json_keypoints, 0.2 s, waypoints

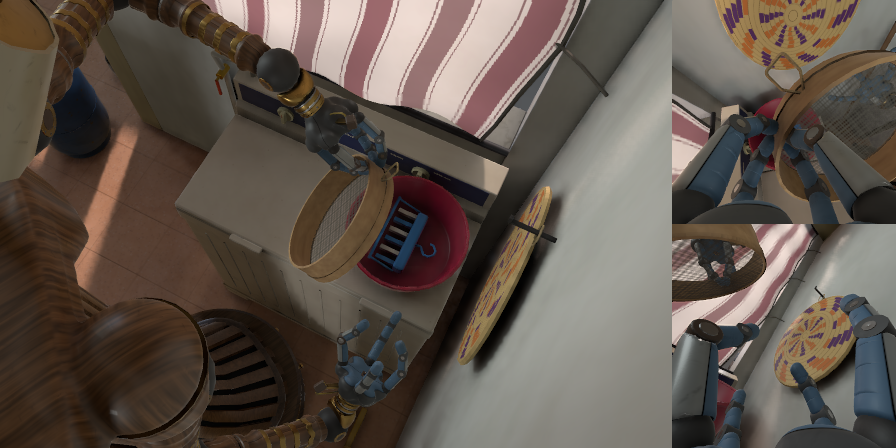R 441 -310 230, 70 21 69, 40 -91 -13, 68, tips 0 -60 179, 110 0 179, 0 27 179, -110 0 179. L 605 -18 424, 30 -69 -66, -63 -66 41, 6, tips 0 3 176, 20 -2 177, 6 -23 178, -13 -4 174. Camera 203 -456 1532, 22 31 -92, 81 -59 0
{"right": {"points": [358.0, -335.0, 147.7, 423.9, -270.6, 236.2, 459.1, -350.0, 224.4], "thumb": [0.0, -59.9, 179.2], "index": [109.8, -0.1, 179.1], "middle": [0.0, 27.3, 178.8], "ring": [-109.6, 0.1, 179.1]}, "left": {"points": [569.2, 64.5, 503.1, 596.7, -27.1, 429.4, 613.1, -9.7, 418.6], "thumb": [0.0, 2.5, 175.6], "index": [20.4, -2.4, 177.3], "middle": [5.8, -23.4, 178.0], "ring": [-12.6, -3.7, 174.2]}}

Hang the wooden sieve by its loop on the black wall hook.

{"right": {"points": [357.9, -335.3, 147.7, 423.7, -270.8, 236.2, 458.9, -350.1, 224.5], "thumb": [0.0, -60.4, 179.2], "index": [109.9, 0.2, 179.2], "middle": [0.0, 27.0, 178.6], "ring": [-110.4, 0.1, 178.9]}, "left": {"points": [581.2, 30.9, 522.0, 616.0, -63.6, 456.0, 630.0, -51.3, 448.8], "thumb": [0.0, -13.5, 164.4], "index": [10.8, 3.7, 172.3], "middle": [-1.3, -10.2, 171.4], "ring": [1.0, -0.4, 165.6]}}
